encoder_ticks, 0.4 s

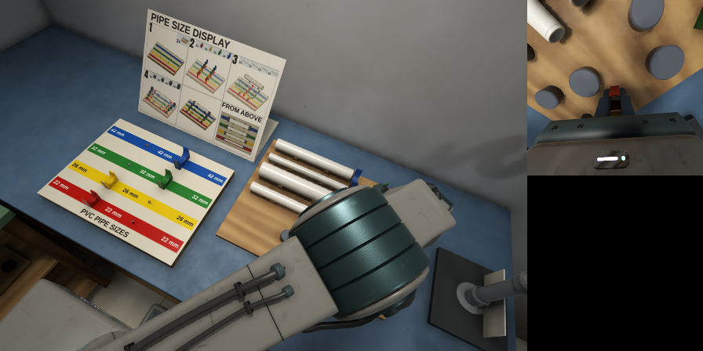R joints 39 59 8 72 -9 49 -83, 577 -365 826, 0 0 -100, 80 -60 0, 16. Torso joints 537. Base. Camera 209 -158 1493, 53 17 -83, 43 -90 9
2496,2721,2134,2870,1946,2609,1107,16,537,0,0,2048

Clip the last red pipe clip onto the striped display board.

2489,2664,2133,2918,1953,2616,1131,0,537,0,0,2048
